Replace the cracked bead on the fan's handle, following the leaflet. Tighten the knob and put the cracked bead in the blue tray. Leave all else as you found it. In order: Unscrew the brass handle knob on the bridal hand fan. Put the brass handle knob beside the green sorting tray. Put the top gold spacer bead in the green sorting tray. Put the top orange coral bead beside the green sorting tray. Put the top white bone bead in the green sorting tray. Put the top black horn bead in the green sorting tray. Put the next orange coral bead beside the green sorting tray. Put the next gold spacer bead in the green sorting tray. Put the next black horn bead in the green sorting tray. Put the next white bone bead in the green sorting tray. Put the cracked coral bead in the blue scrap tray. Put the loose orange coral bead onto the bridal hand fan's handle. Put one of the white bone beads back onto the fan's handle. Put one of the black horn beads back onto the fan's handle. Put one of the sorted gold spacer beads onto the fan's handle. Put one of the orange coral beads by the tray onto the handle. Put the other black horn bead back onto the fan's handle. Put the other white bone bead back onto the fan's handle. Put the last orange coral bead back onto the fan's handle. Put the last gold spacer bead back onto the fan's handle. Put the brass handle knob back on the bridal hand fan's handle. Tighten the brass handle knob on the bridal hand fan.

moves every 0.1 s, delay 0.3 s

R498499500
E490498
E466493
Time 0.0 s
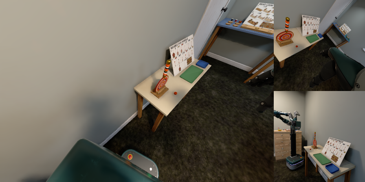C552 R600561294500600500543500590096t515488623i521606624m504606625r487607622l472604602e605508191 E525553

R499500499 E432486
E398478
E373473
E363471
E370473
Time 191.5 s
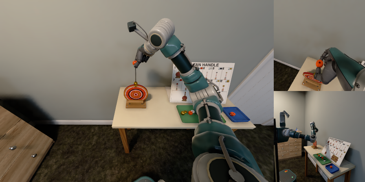C542 R497557368458591501502500600012t517528606i518565608m507545563r490543556l478542551e573571321 E475542

hold
hold
R499499498
R500497498
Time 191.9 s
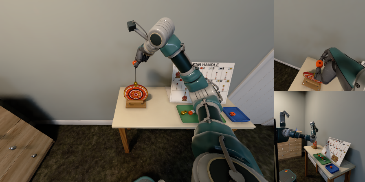C542 R497557368458591501502500600012t518528606i518565608m507545563r490543556l478542551e573571321 E475542

R500496497
R501497496
R501499496
R501502497
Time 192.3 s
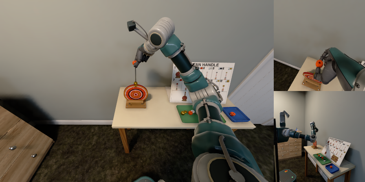C542 R497556367458591501502500600012t518528606i518565608m507545563r490543556l478542551e573571321 E475542

R500504498
R500504499
R500504499
R499504499
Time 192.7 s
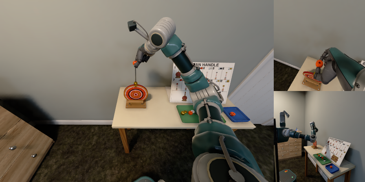C542 R498557367458591501502500600012t518528606i518565608m507545563r490543556l478542551e574571321 E475542

R499504498
hold
hold
hold
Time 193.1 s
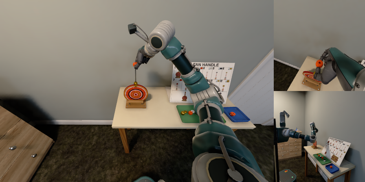C542 R498559367458591501502500600012t518528606i518565608m507545563r490543556l478542551e575572320 E475542

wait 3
R499499498
hold
hold
R499504498
R499510498
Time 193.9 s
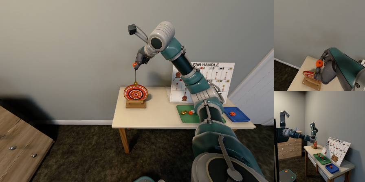C542 R498559366458591501502500600012t518528606i518565608m507545563r490543556l478542551e575572320 E475542

R499520498
R499527498
R499529498
R499530497
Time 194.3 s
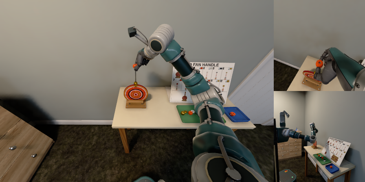C542 R497563366458591501502500600012t518528606i518565608m507545563r490543556l478542551e576574319 E475542

R499530497
R499530497
R499527497
R499523497t499502499
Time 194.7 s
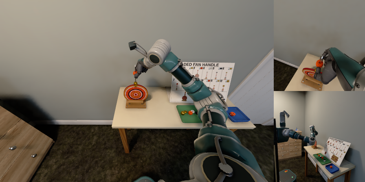C542 R497575366458591501503500600012t518529606i518565608m507545563r490543556l478542551e580579314 E475542

R498517497
R498511497
R499506497
hold
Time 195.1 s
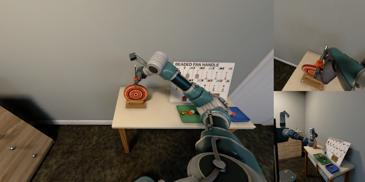C542 R497584366458591501503500600012t517529606i518565608m507545563r490543556l478542551e583583311 E475542

hold
hold
R500499499
hold
R499499498
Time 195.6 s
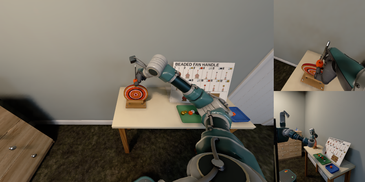C542 R497586366458591501503500600012t517529606i518566608m507545563r490543556l478542551e584583310 E475542

hold
R500499499
hold
hold
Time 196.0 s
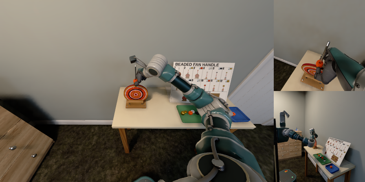C542 R497586366458591501503500600012t517529606i518565608m507545563r490543556l478542551e584583311 E475542

hold
R499500498i501495498
R499500497500501500500t500501500i500498500
Rt500499500i500501500
R500500497t500498500i500501500
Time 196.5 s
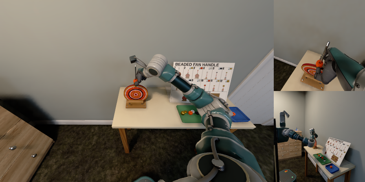C542 R498586367458591501502500600012t517528606i518565608m507545563r490543556l478542551e584583311 E475542

R505498497t500497500i500501500
R513497498t500497500i500502500
R527496497t499495500i499506499m500499502r500499502l500499501
R538497496i499505499m500499506r500498504l500498504
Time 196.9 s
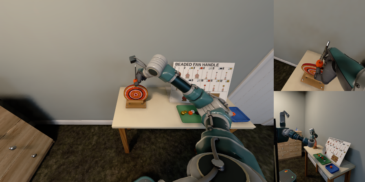C542 R498586366458591501503500600014t517527606i517568609m507545563r490543556l478542551e584583310 E475542

R546502494r500497505l501497504
R548509492500498500500t500499500m500500506r500499506l501499505
R543512491m500500506
R534510490500497500500r500501503l500500503e531406456
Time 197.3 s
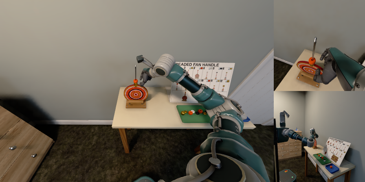C542 R510585365458591501503500600021t516522606i517573608m507544567r490542559l478540553e598576300 E475542

R529510491r500500502e514413464
R536511492499499500500i500499500r500500502l500500502
R546516490499499500500m500500501
R553516490500498500500r500499501l501500501
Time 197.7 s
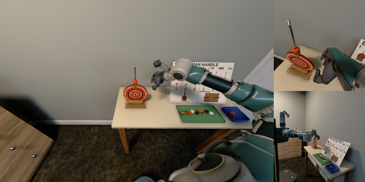C542 R526590362458591500500500600022t517522606i516573608m507544573r490541564l478539558e611544283 E475542

R555517489r500499501
R554518489
R554519489500499500500
R553518489500498499500
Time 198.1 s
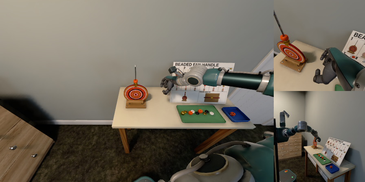C542 R545596359458591499498501600022t517521606i517572608m507544574r490541566l479539559e611525270 E475542

R552518488500497499500
R552518488500497499500
R553519489
R553519489500498499500
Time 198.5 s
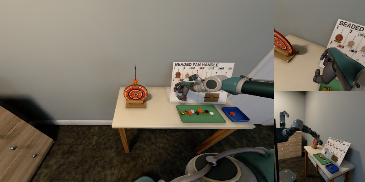C542 R567603355457590498497500600022t517521606i517572608m507544574r490540566l479539559e615530258 E475542

R553519489500498499500
R553518489499497499500
R553518489
R553518489500498499500
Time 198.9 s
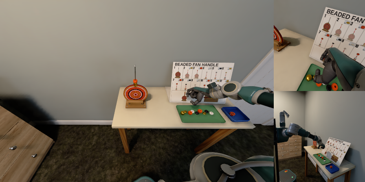C542 R588611350457590497494500600022t517521606i517572608m507544574r490540566l479539559e618540250 E475542

R553518489500498499500
R550520489500498499500
R542523491500498499500
R529523494
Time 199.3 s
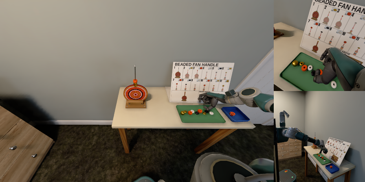C542 R610619346457590496491500600022t517521606i517572608m507544574r490540566l479539559e619548249 E475542

R515519497
R504513499e499524502
hold
hold
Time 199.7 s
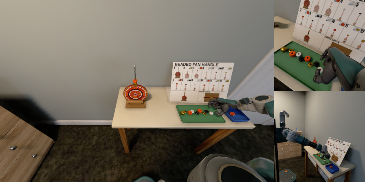C542 R626628343457590495488500599022t517521606i517572608m507544574r490540566l479539559e619555253 E475542

hold
hold
hold
hold
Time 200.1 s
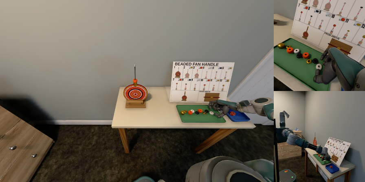C542 R626630342458590495488500599022t517521606i517572608m507544574r490540566l479539559e619559252 E475542

hold
R499500500
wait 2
R498499500
hold
R499499500
R501503499
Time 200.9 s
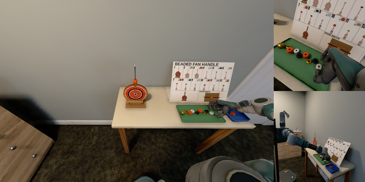C542 R626630343458591495488500599022t517521606i517572608m507544574r490540566l479539559e619559252 E475542

R501507499
R501509499
R500509500
R499506499e499508503
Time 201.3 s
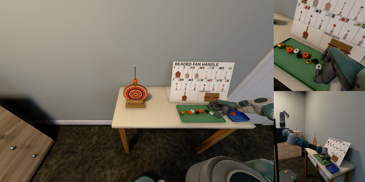C542 R627631343458591495489500599022t517521606i517572608m507544574r490540566l479539559e619559252 E475542

hold
hold
hold
R499499500t500503500i500497500
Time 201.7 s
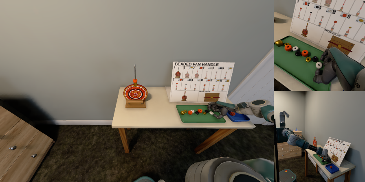C542 R627635343458591495488500599022t517521606i517572608m507544574r490540566l479539559e619562252 E475542

R499499500500501500500t501505500i501495500
Ri501495500
Ri501495500
Rt500502500i500495500
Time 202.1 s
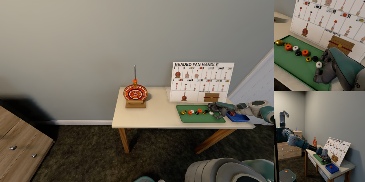C542 R627635343458591495489500599018t517524606i517570608m507544574r490540566l479539559e619562253 E475542

Ri500495500
Rt500502500i500495500
Rt500503500i500495500
Rt500501499i500499499
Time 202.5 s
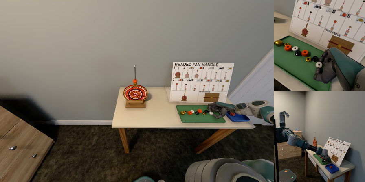C542 R627635343458591496489500599011t517527606i518563608m507544574r490540566l479539559e619562252 E475542

R499498499t500503498i501497498m500500498r500500498l500500498
R499494499t500503498m500500497r500500497
R497486500t500504499i501495498m500500497l501500497
R491477501m500500497r500500497
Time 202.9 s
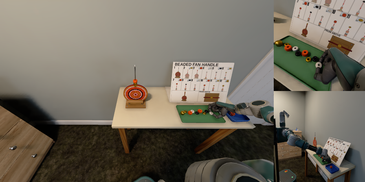C542 R627635342458591496489500599010t517528606i518563608m507544574r490540566l479539559e619562252 E475542

R482469503500501500500m500500497r500500497l501500498
R469467506m500500497r500500497l500500498
R458467508500501500500
R452468509500501500500m500500497r500501497l500500498
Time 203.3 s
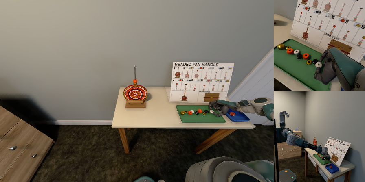C542 R624627343458591496490500599010t518528607i518563608m507544570r490540562l479539556e619558249 E475542

R451468508500502501500
R452468508
R452468509500501500500m500501498r499501499l500501499
R452468509500501500500
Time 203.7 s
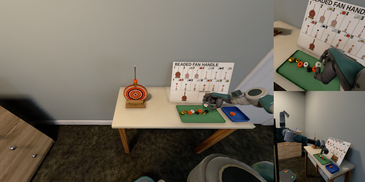C542 R606614346458591496492500600010t518529607i518563608m507544566r490541559l479539554e619550246 E475542

R452469509501502501500
R452469508
R452469508500501501500
R452468508500501501500
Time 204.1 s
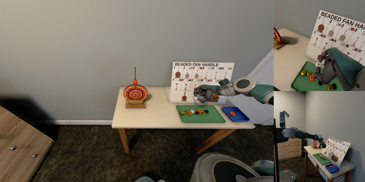C542 R587601350458591497494500600010t518529607i518563608m507545565r490541558l478540553e619543247 E475542

R452468509500502500500
R452468508
R452469508500501501500
R452469508500501501500
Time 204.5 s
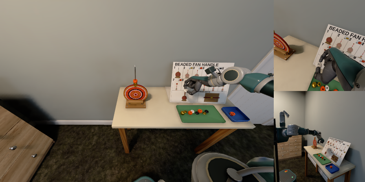C542 R569588354458591498496500600010t518529607i518563608m507545564r490541558l478540553e618538253 E475542

R452468509500502501500
R452468509
R453468508501502501500
R453468508
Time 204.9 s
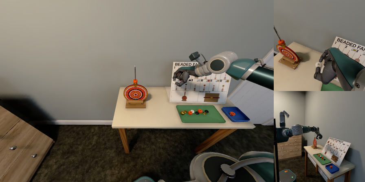C542 R550575357458591499498501600010t518529607i518563608m507545564r490541558l478540553e616540265 E475542

R452468508500502500500
R452469509500502500500
R452471509500502500500
R451476507
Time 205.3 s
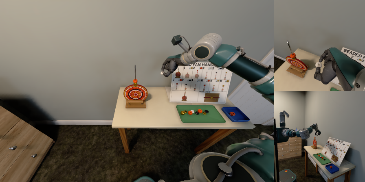C542 R531562361457590500500500600010t518529607i518563608m507545564r490541558l478540553e610553288 E475542

R451483506
R454493506
R459501506
R469504504e479501514
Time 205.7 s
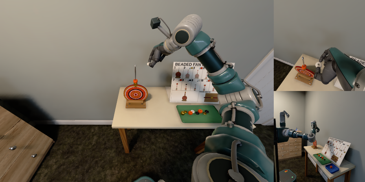C542 R512553364457590500502501600010t518529607i518563608m507545564r490541558l478540553e589563312 E475542

R480504502
R491501500501501501500
hold
R499499499
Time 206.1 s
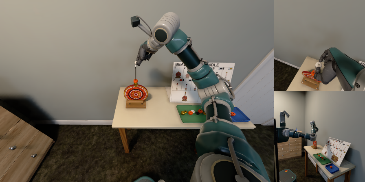C542 R499554367458591500502501600010t518529607i518563608m507545564r490541558l478540553e579564319 E475542

hold
R499500499
R499502499
R499503499
R499504499500500499500
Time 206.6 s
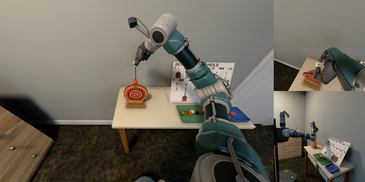C542 R498554367457590501503500600010t518529607i518563608m507545564r490541558l478540553e578564320 E475542

R499504499
R499504499
R499505499
R499499499
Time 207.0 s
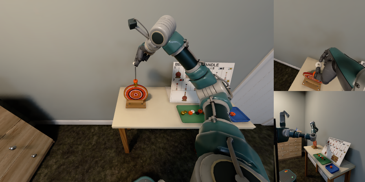C542 R498555367458591501502500600010t518529607i518563608m507545564r490541558l478540553e578565320 E475542

Rt499503497r500501499l500501499
hold
hold
hold
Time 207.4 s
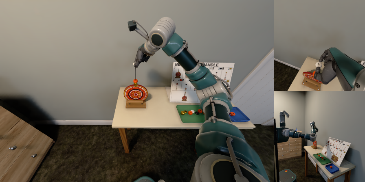C542 R498556368458591501502500600010t518529607i518563608m507545564r490541558l478540553e578565320 E475542

hold
hold
R500502499
R500504498
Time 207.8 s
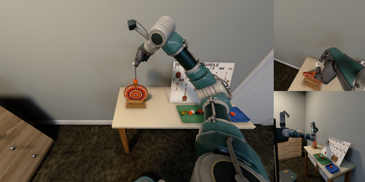C542 R498556367458591501502500600010t518529606i518563609m507545564r490542557l478541552e578565320 E475542

R500505498
R499505499
hold
R499499499t498502500
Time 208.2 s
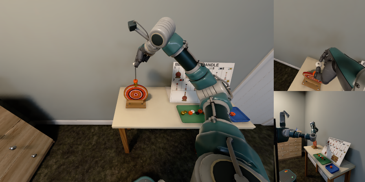C542 R498557367458591501502500600009t518530606i518563608m507545564r490542557l478541552e579565319 E475542

hold
hold
hold
hold
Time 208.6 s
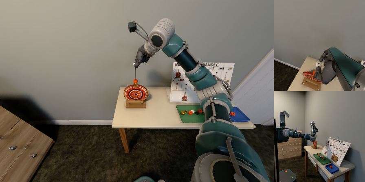C542 R498557367458591501502500600009t517530606i518563608m507545564r490542557l478541552e579565319 E475542

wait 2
R499502499
R499504500
R500504500
hold
